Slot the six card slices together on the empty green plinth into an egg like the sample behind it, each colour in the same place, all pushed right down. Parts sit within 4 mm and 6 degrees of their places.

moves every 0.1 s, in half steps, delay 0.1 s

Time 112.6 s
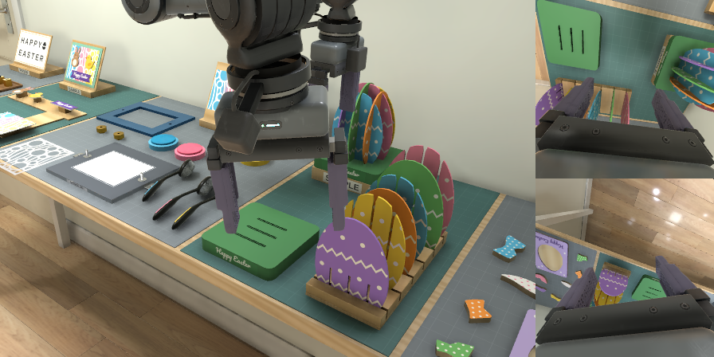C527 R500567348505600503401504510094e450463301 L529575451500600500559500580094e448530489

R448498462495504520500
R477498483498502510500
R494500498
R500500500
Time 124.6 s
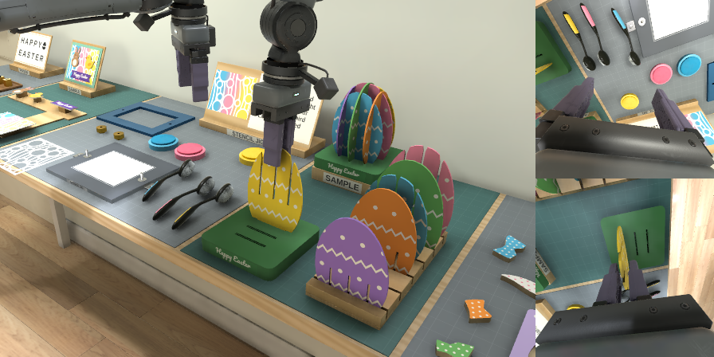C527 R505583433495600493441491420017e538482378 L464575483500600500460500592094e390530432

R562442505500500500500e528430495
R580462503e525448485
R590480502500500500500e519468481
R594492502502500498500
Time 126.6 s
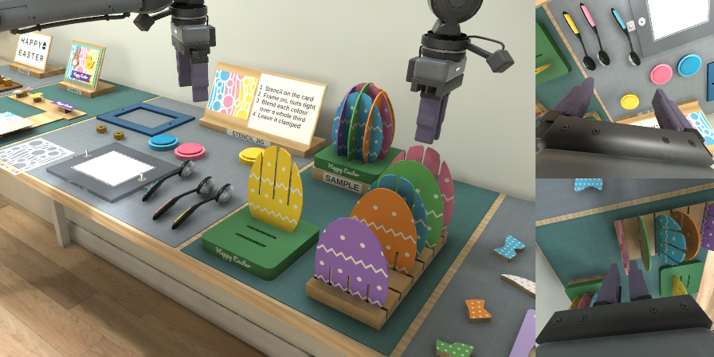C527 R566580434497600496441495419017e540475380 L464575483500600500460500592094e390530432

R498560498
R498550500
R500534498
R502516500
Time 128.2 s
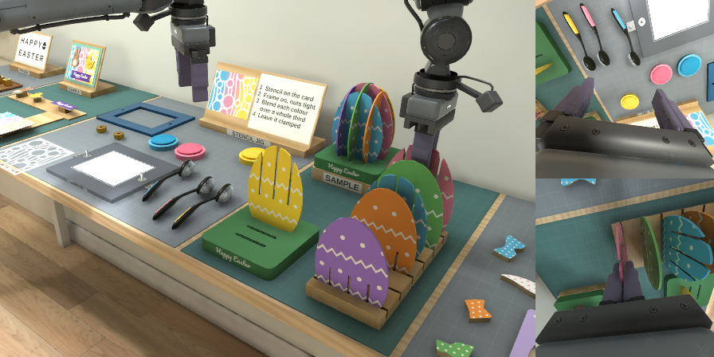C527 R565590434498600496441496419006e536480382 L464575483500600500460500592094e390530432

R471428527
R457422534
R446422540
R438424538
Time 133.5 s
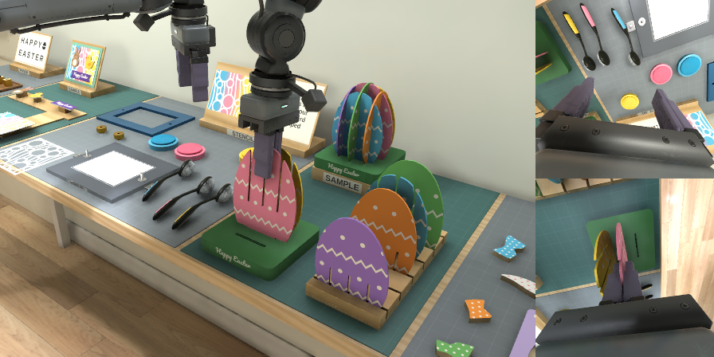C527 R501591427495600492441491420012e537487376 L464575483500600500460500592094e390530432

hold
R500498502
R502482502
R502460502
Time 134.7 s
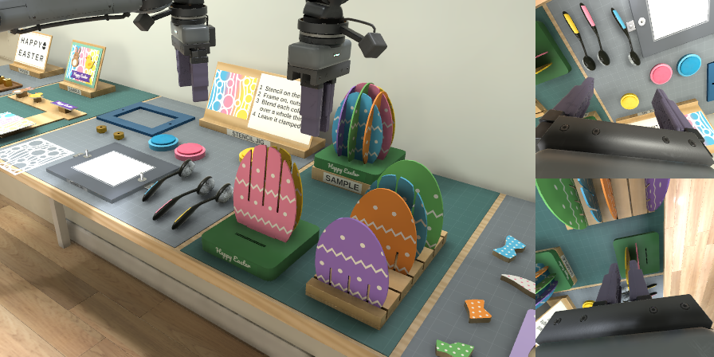C527 R524571421499600498441498419017e549468362 L464575483500600500460500592094e390530432

R591514472506500496500
R589518472506500496500
R579524475506500496500
R563526479504500496500
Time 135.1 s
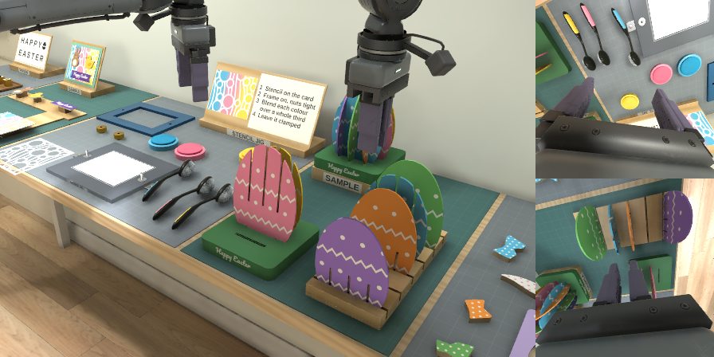C527 R544575415501600503441503419017e552468351 L464575483500600500460500592094e390530432

R541526488
R522524495502500498500
R508514498
hold
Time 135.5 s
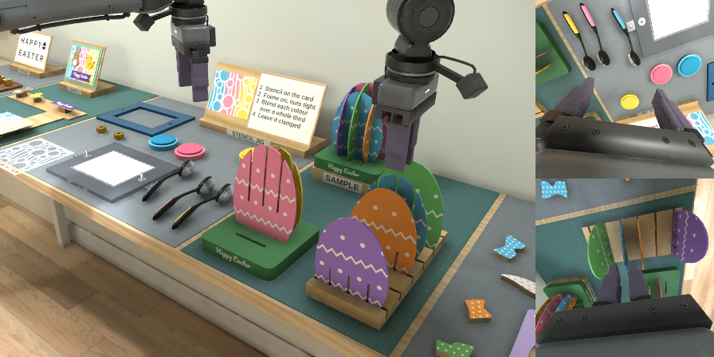C527 R550580413503600504441505419017e552470349 L464575483500600500460500592094e390530432

R500500500
hold
R500504500
R500520500500502500500
R500538500
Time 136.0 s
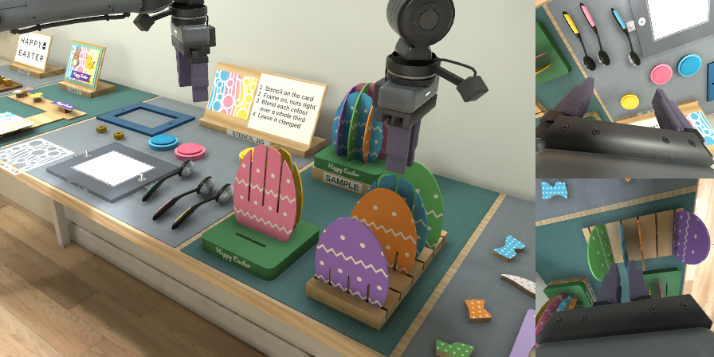C527 R550581413503600504440505420017e552471349 L464575483500600500460500592094e390530432

R500554502
R502562504
R502552502
R500536500
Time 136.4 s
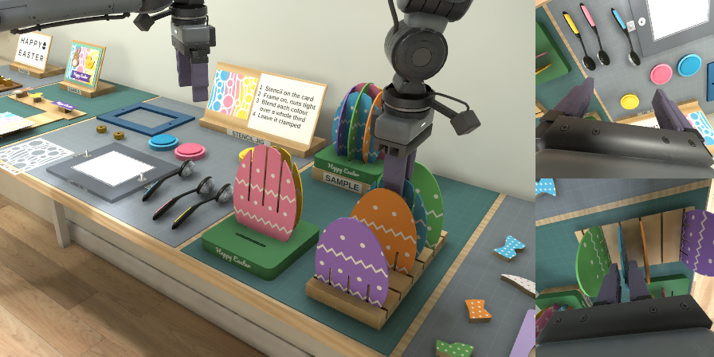C527 R550594414503600504440505420017e549479352 L464575483500600500460500592094e390530432

R502518500
hold
hold
R500498500500500500483
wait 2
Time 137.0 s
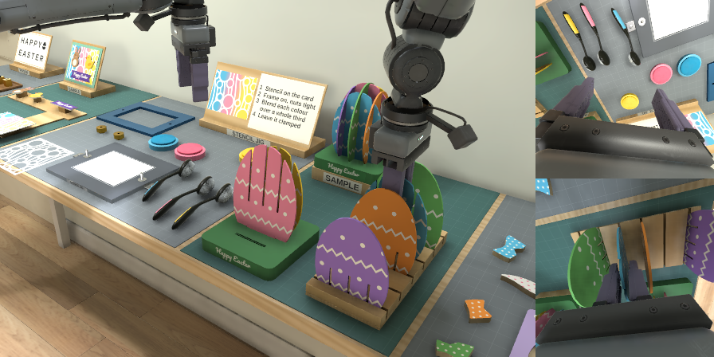C527 R550596414503600504440505420017e548480353 L464575483500600500460500592094e390530432

hold
hold
hold
R500498500
R500484500
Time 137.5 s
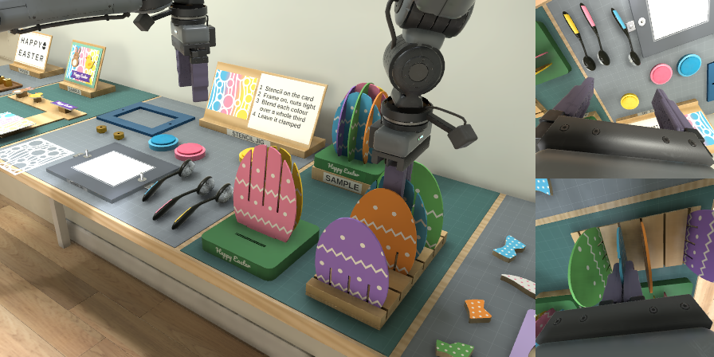C527 R550596414503600504440505420006e549480352 L464575483500600500460500592094e390530432

R498464500
R486442507
R471426517
R459418526e510456510
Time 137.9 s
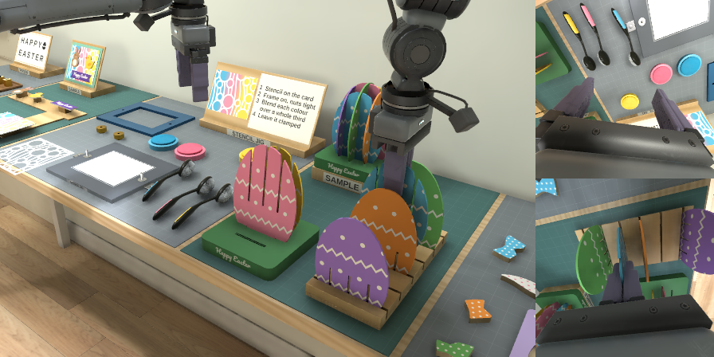C527 R548586415503600504440505420006e551474351 L464575483500600500460500592094e390530432

R451414530e507452520
R445414532
R441416530
R435422523500500500500
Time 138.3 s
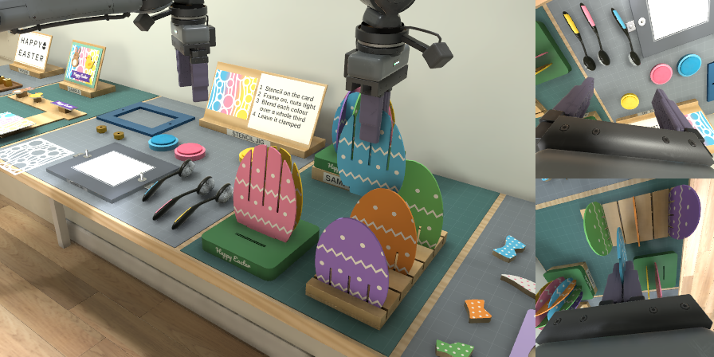C527 R537567421503600504440505420006e552464355 L464575483500600500460500592094e390530432

R427428515e497456532
R418440501502500498500e497448530
R410452488504500498500e493444534
R403470478504500498500e490458538
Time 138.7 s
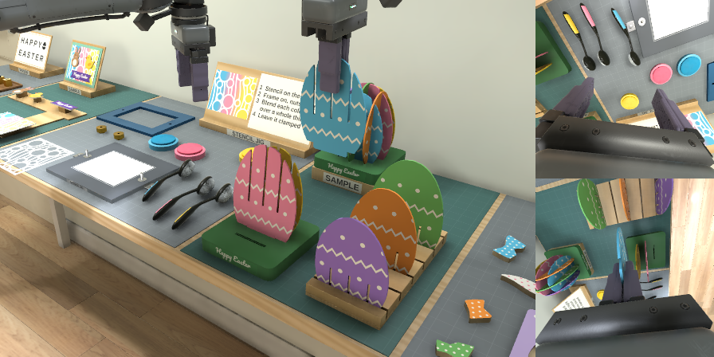C527 R519552423505600506440508420006e551454362 L464575483500600500460500592094e390530432

R403486470504500496500e491494536
R405510468508500494500e486528537
R413534468510500492500
R433562473512498490500
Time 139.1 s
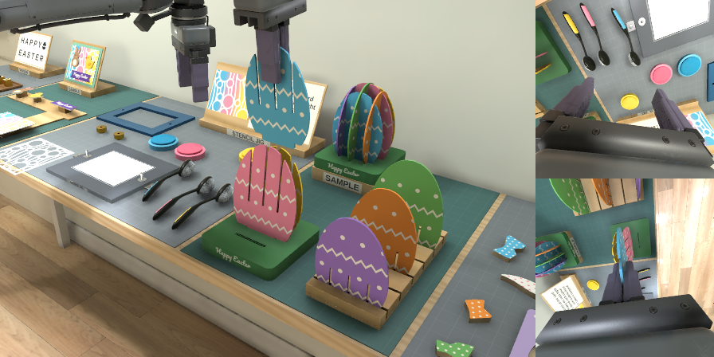C527 R498551417509599511441514421006e547457372 L464575483500600500460500592094e390529432

R455584478514498491500
R473596483514500491500
R487600485514500489500e480578503
R492592488514500491500e482568491
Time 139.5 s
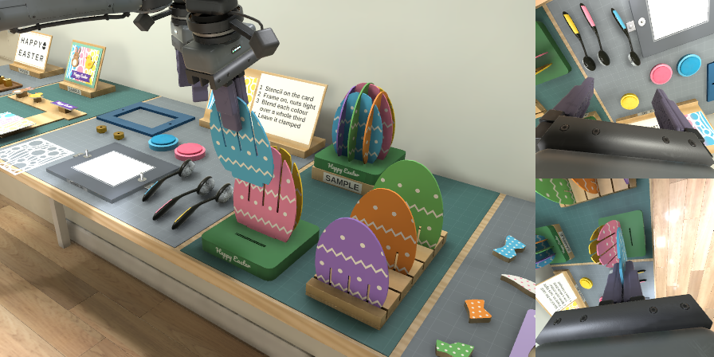C527 R489570412516596522443527422006e542475376 L464575483500600500460500592094e390530432

R494578492512500492500e489568474
R496560492508500494500e494564460
R496540494506500496500e496546462
R500518498e497520478
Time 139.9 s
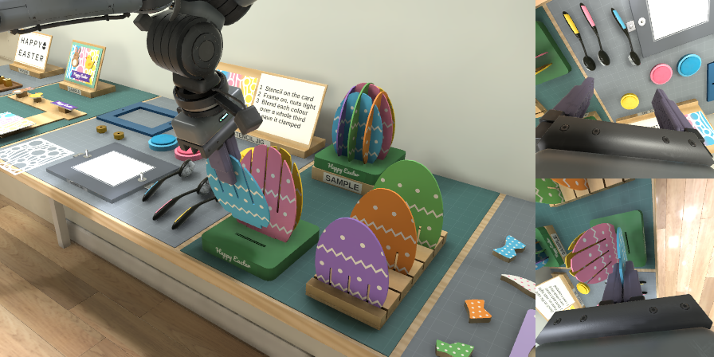C527 R488586410522593529445536425006e540488369 L464575483500600500460500592094e390530432

R502504500e500504490
R500500500500500500500
hold
hold
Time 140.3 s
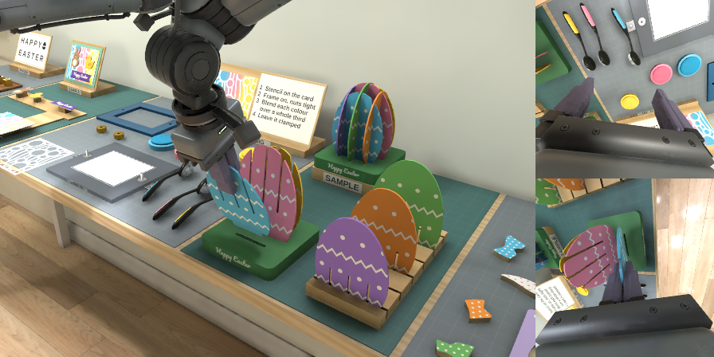C527 R488588410522593530445537425006e540489368 L464575483500600500460500592094e390530432

R502510502
R502520504e498510490
R504522504e499514484
R504520504e502510488
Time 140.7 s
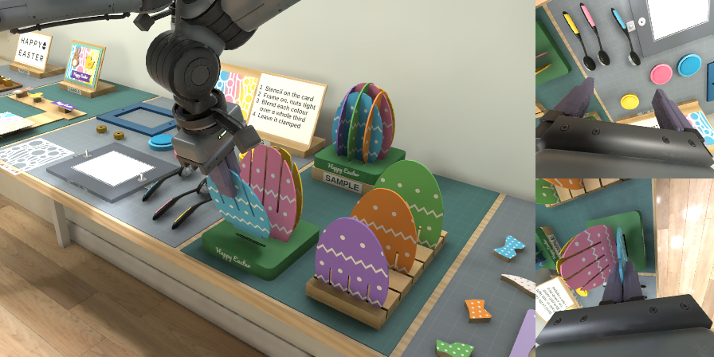C527 R488590411522593530445537425006e540491366 L464575483500600500460500592094e390530432

R504514504e501512486
R500508502e501514482
R498504498e501512482
R496504494e501510484
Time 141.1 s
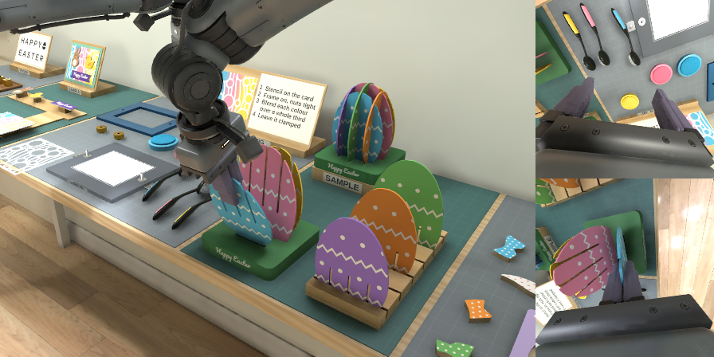C527 R489593411522593530445537425006e539493363 L464575483500600500460500592094e390530432

R496504496e500506492
R498504498498500502500e500504496
R502504504492500506500
R508502510486500511500
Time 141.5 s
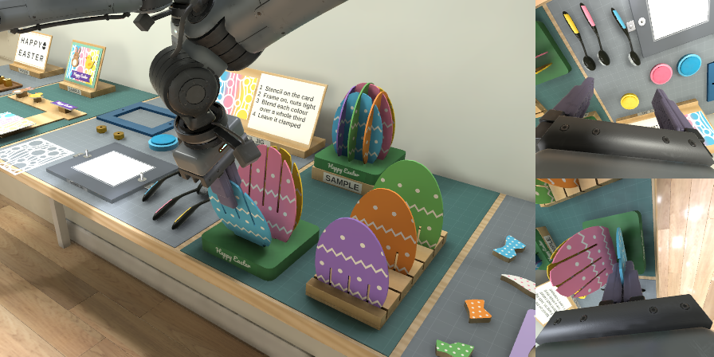C527 R488594411522593530445537425006e539495362 L464575483500600500460500592094e390530432

R513500519477500517500
R517500523473500521500
R519502525473500521500
R519502525473500519500
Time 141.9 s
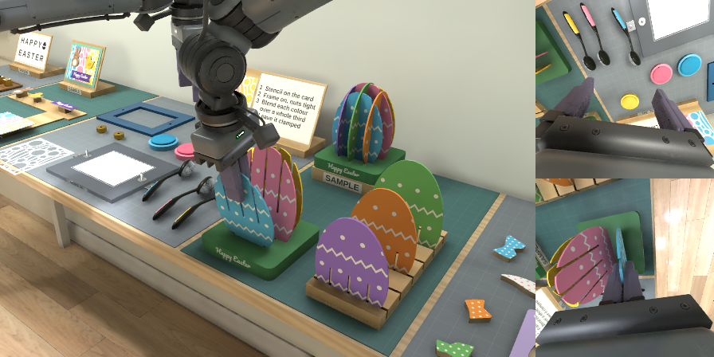C527 R492593415509599513442516420006e539493365 L464575483500600500460500592094e390530432

R517502525473500519500
R515500525475500519500
R509500514486500511500
hold
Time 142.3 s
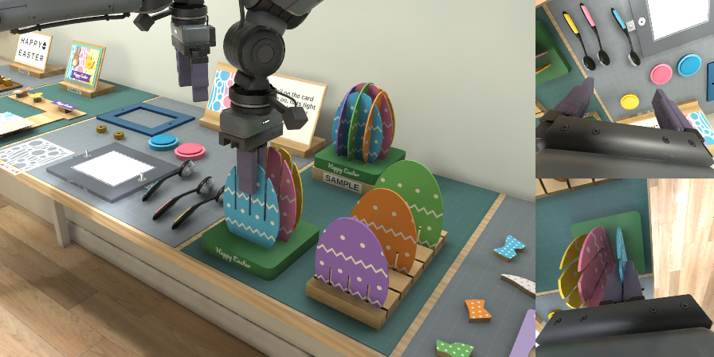C527 R495594420495600494441492420006e537492372 L464575483500600500460500592094e390530432

R500500500
hold
R500500502498500500511
hold
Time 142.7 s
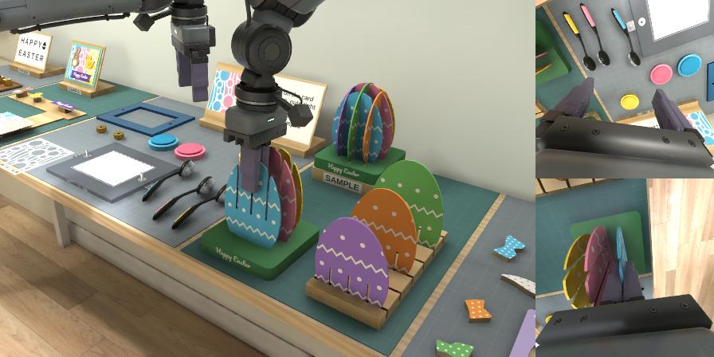C527 R496594420495600493441491420006e536492372 L464575483500600500460500592094e390530432

hold
hold
R500496500
R502480500
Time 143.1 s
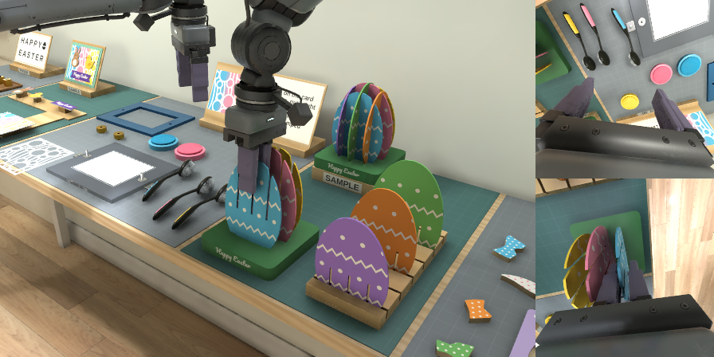C527 R495594421495600493441491420017e536491372 L464575483500600500460500592094e390530432

R504458502
R506430506e524444509
R510410508e529406523
R536418511500500500500e527406515
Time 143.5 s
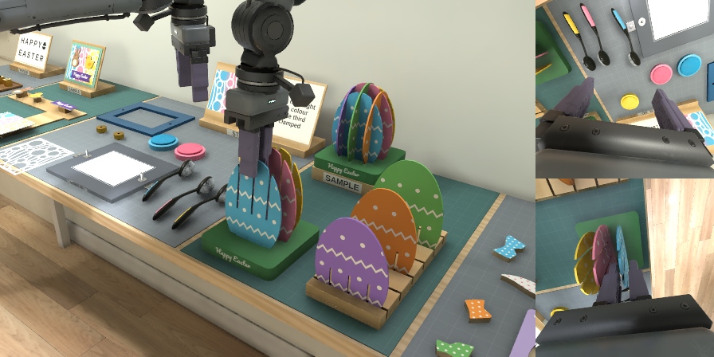C527 R496582422495600493441492420017e541479375 L464575483500600500460500592094e390530432

R563440515500500500500e526430491
R585468519e521456481
R597490522502500500500e515474483
R601502522
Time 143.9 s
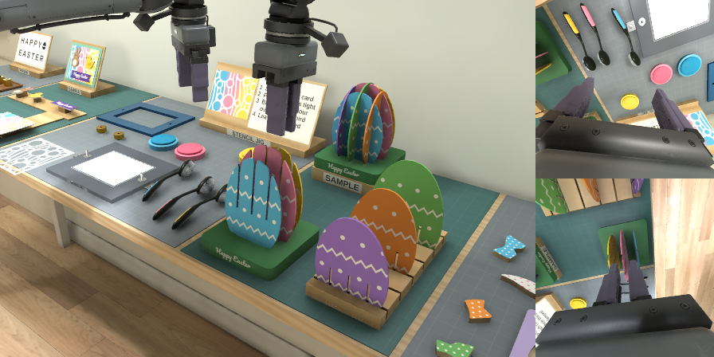C527 R511570425495600494441492420017e546468372 L464575483500600500460500592094e390530432

R601508520502500498500
R601512522
R601518520502500498500
R589522518
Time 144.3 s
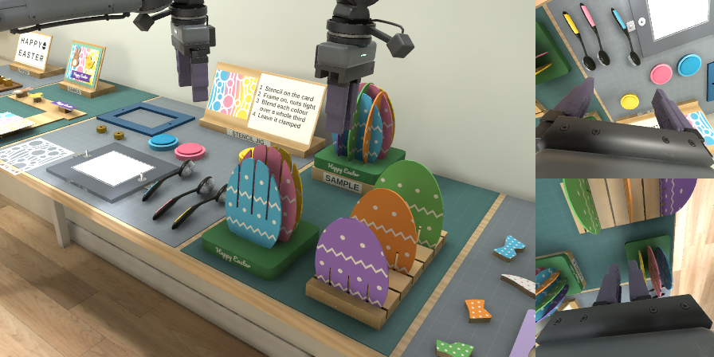C527 R534573430496600495441493420017e546467371 L464575483500600500460500592094e390530432

R574526513
R548528510
R524526505502500498500
R510516500
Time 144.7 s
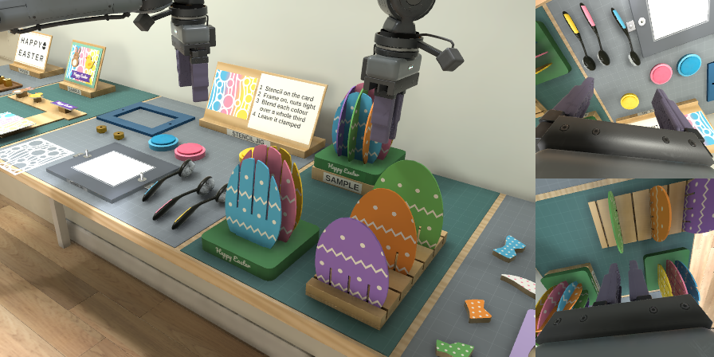C527 R548578433496600495441494420017e544470374 L464575483500600500460500592094e390530432

hold
hold
hold
R500516500
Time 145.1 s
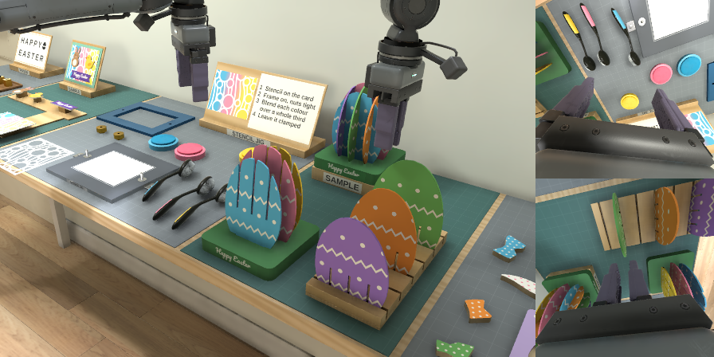C527 R549580433497600496441495420017e544471373 L464575483500600500460500592094e390530432

R500536498
R496556496498500500500
R496568498
R496570498
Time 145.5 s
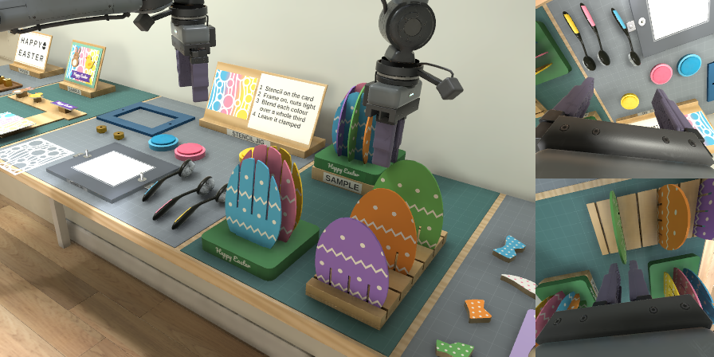C527 R549591432497600495441494420017e540478377 L464575483500600500460500592094e390530432

R498562496
R500546498
R498530500
R500514500
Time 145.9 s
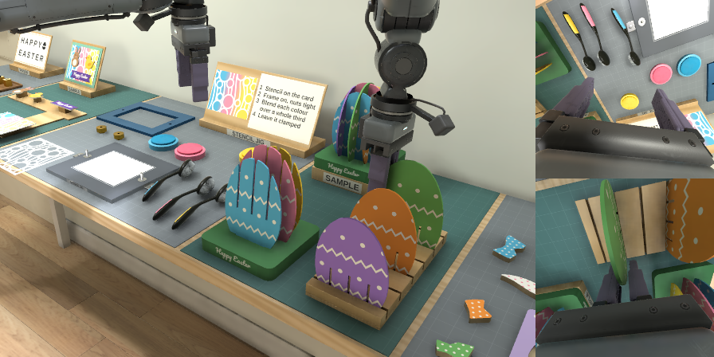C527 R548602432497600495441494420017e535486379 L464575483500600500460500592094e390530432

R500504500
hold
R500500500500500500483
hold
hold
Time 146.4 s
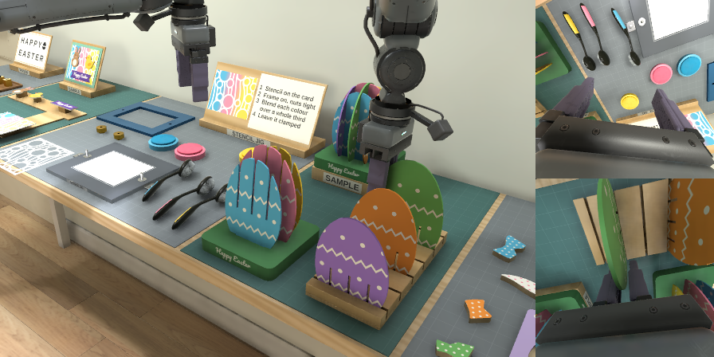C527 R548603432497600495441494420017e535486380 L464575483500600500460500592094e390530432

hold
hold
hold
R500498500
R500484500
